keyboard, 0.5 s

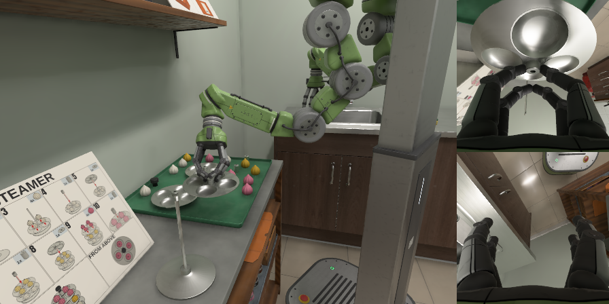R 438 278 1453, 0 100 0, -73 0 -69, 126, tips 18 -74 147, 18 74 147, -18 74 147, -18 -74 147. L -72 337 744, -7 80 -59, 99 0 -12, 18, tips 18 17 147, 18 -17 146, -18 -6 143, -18 6 143. Base. Camera 490, -2 33 94, 100 5 0

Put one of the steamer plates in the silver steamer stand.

L> a24 r86 s102 q8 x15 thumb 0 -5 -3 index 0 6 -4 middle 0 5 -3 ring 0 -6 -3
